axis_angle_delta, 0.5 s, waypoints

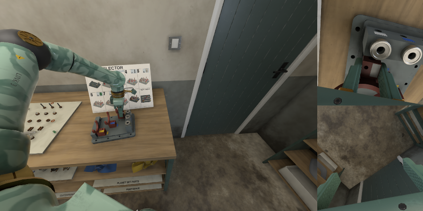R 517 -368 481, 0 0 -100, 0 100 0, 110. L 473 402 68, -15 1 -99, -83 -55 12, 28. Base. Camera 136 31 526, 70 27 -66, 36 -93 0

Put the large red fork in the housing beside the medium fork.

right position: 0.0 0.0 0.0
left position: -0.1 0.0 -0.8; rotation: 0.08 -0.98 -0.17 0.2; gripper: 1.7
base: 0.0 0.0 0.0
